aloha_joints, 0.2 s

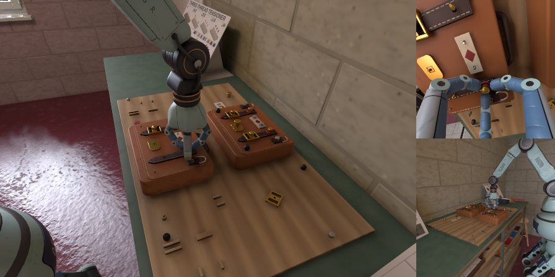R joints 7 22 114 2 37 59, 427 -50 77, 0 1 -100, 38 -93 0, 19, tips 0 -18 132, 15 9 132, -15 9 132. Torso joints 279. Base. Camera 146 -437 503, 52 58 -63, 76 -65 3
[0.117, 0.378, 1.989, 0.038, 0.639, 1.036, 0.13, 0.000, -0.018, 0.132, 0.015, 0.009, 0.132, -0.015, 0.009, 0.132, 0.279, 0.000, 0.000, 0.000]

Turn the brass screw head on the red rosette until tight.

[0.117, 0.380, 1.985, 0.037, 0.645, 0.568, 0.13, 0.000, -0.018, 0.132, 0.015, 0.009, 0.133, -0.015, 0.009, 0.133, 0.279, 0.000, 0.000, 0.000]
